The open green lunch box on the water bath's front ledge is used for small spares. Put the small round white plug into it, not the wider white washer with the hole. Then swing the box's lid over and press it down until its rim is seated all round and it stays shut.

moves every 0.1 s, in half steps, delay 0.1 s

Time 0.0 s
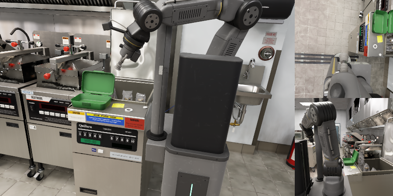C520 R480538420452585521491472596040e585487441

hold
R511492493499500502500
R527478484497502503500
R550460474496504505500
R568446466496504507500
R582440462496506507500
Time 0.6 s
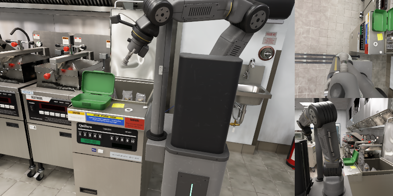C520 R488531415450584520494474596040e591490441

R589440465496510507500
R593442474496514507500
R599446479498516509500e563544493
R601450489501520508500e562548489
R602454500501524508500e557550491
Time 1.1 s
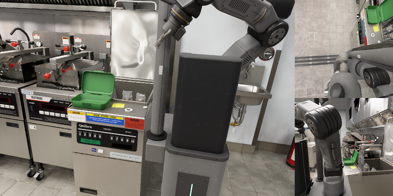C520 R514515408445580523507477597040e610500440

R600462521499530507500e555552491
R596470542498538509500
R581480563497544510500
R561490583495546512500
R541498597491548514500
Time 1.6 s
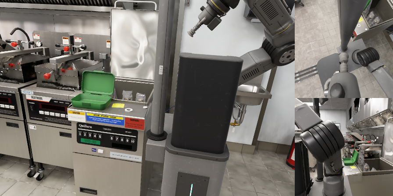C520 R539507419448576539541482589040e626516439

R524502604489548517500e524546481
R508508606489546517500e516538474
R496512607487546518500e508526472
R488514607485544521500e500516472
R481518607485542521500
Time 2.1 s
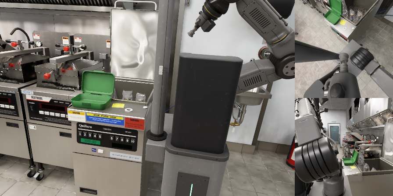C520 R543509448455573551576502564040e632527434

R474524606485542521500
R469530602483540523500
R466536599482538524500
R463540597482538524500
R460546594482538524500
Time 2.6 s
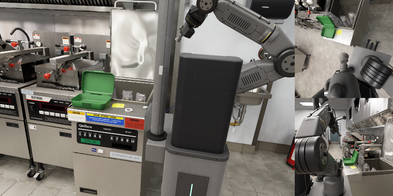C520 R535516476459574554591529530040e628525427

R456552589481536523500
R456556586479536522500
R455562585478536520500
R455568578476536516500
R457572573473536514500
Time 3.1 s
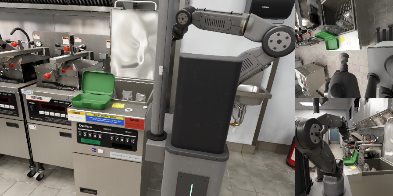C520 R523532499462577551587549490040e614509424

R458576569471536512500
R461582564469536508500
R465586557466536503500
R469590549464536499500
R472596542464536493500
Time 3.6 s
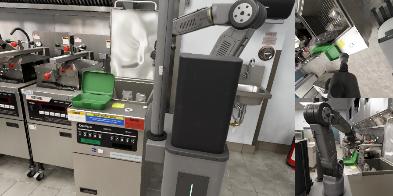C520 R512554516472589537572544447040e589490436

R476600535464534490500
R481604529466532487500
R486606522469530484500
R489604517473526485500
R492602509478522486500
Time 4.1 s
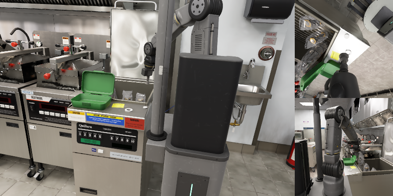C520 R506582525492599511554514417040e558483460

R496586505483516489500
R499562502490510494500
R500536500
R500514500498500499500
hold
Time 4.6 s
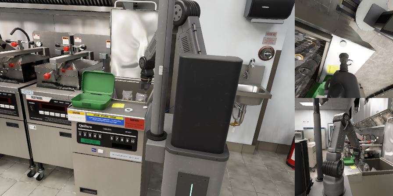C520 R505600526500600500546500411040e541488475

R500500500
hold
hold
R502504501500500500460
R502526504
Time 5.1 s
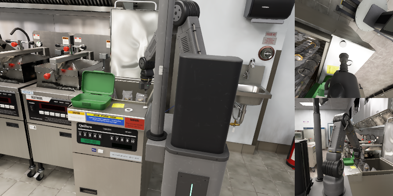C520 R505600526500600500546500411040e540489475

R500552506
R500558503
R502552501502500501500
R502538501
R500526500
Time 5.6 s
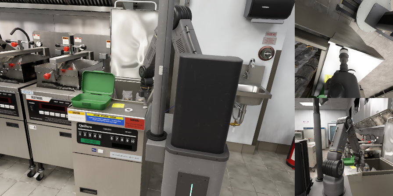C520 R506613527500600500546500411000e534493483

R500520500
R500514500e486506504
R500508500
hold
hold
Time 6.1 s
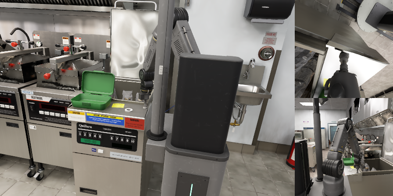C520 R505616527500600501546501411000e531495485

R493486499
R483462499502500504500
R466438500507500511500
R449426501511500517500
R430434499515500523500
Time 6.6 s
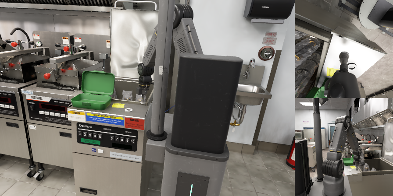C520 R500607527494600504545506411000e535492480

R415450499515500526500
R405468501516500527500
R401484500516500527500
R396494499518500528500
R398498500518500528500
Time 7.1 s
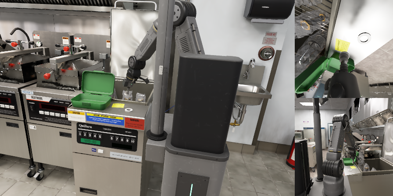C520 R475596526470594519541530414000e537489474

R402498498516500527500
R409498499518500525500
R428498499514500520500
R450498500508500515500
R476500501
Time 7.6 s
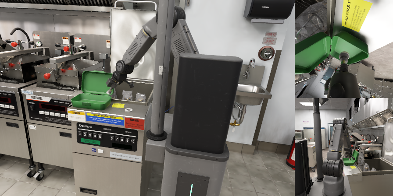C520 R451596526451581531532550420000e527493476

R492500501
R498500499502500501500
hold
hold
R492504501495500493500
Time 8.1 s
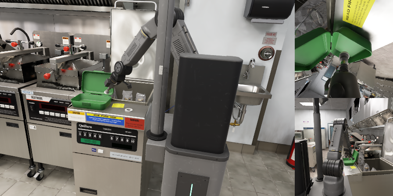C520 R449596526449579532531552420000e526494477

R480506502492500488500
R467510501488500480500e450522479
R457514501484500473500e436534480
R450522500482500472500
R452532501482502472500
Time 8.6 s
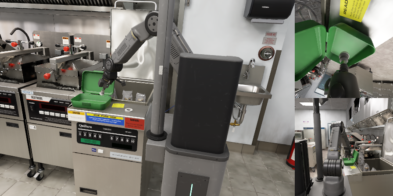C520 R441598526464590523539537415000e516499473

R460542501482500472500
R469548500482500472500
R480546502484500473500
R490540499482500475500
R496532499486500480500
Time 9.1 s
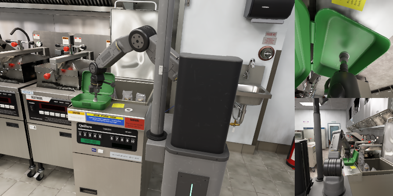C520 R432610526490599507545510411000e499516478

R497524500490500487500
R500518500494500492500
R500514500498500496530
R500508500
hold
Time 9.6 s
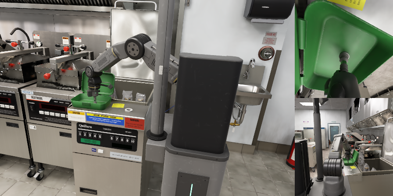C520 R431615526500600500545500411000e494525482

hold
hold
hold
hold
hold
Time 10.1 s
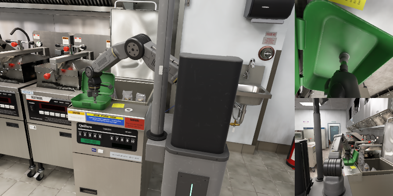C520 R431616526500600500545500411040e494525482

R500480500502500501500
R500456500
R502428504505498507500e520460483
R501412511510496513500
R500404518514494517500
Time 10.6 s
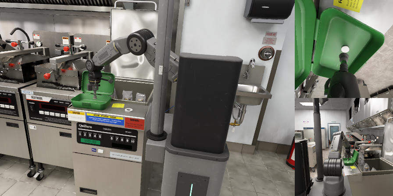C520 R431604527496600503546505411040e497520479

R500404528519494521500
R500406537520494522500
R501408543520494522500
R500410547522494521500
R500416552522494521500
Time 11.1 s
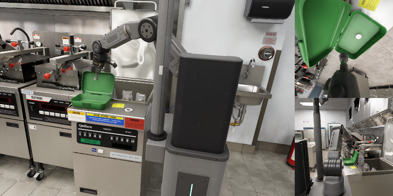C520 R432577536475595520548530417040e509505476

R501430567520494522500e525484505
R503448581522494521500
R504474592522494521500
R505500593522494521500
R504532579522496521500
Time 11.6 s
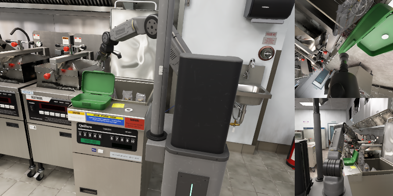C520 R432563557455582536544555429040e516502480

R503558555520496520500
R502558528517498514500
R502548507511498509500
R500526497
hold
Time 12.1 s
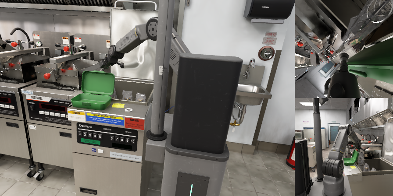C520 R433576567444569545537570439040e517505490

hold
hold
R496500483499500502500
R493500468
R492496457497498503500
